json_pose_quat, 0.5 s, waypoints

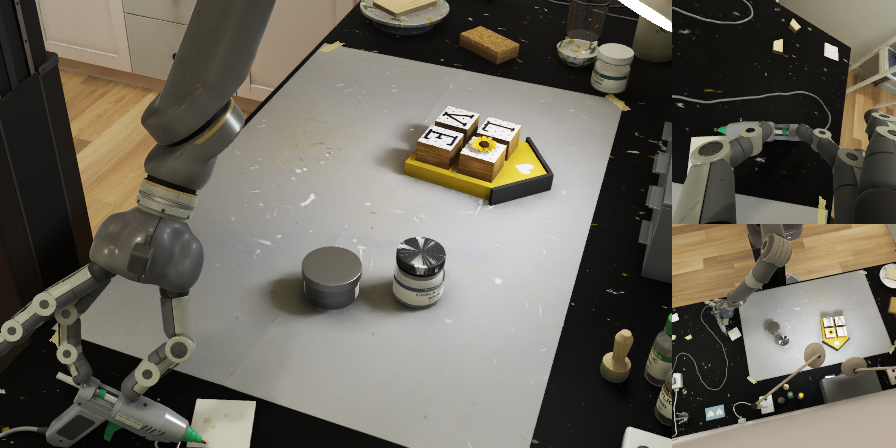R 360 -433 116, -13 -61 -78, -94 -17 28, 31, tips 0 -28 175, 30 109 169, 0 26 177, -30 109 169. Base. Camera 762 -943 782, -23 76 -61, 95 31 2
{"arm": {"position": [0.360, -0.433, 0.116], "rotation": [0.297, 0.750, -0.573, 0.141], "gripper": 0.031, "thumb": [0.000, -0.028, 0.175], "index": [0.030, 0.109, 0.169], "middle": [0.000, 0.026, 0.177], "ring": [-0.030, 0.109, 0.169]}, "base": [0.000, 0.000, 0.000]}

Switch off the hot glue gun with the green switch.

{"arm": {"position": [0.365, -0.431, 0.131], "rotation": [0.293, 0.753, -0.572, 0.144], "gripper": 0.087, "thumb": [0.000, -0.059, 0.175], "index": [0.030, 0.125, 0.156], "middle": [0.000, 0.057, 0.178], "ring": [-0.030, 0.125, 0.157]}}
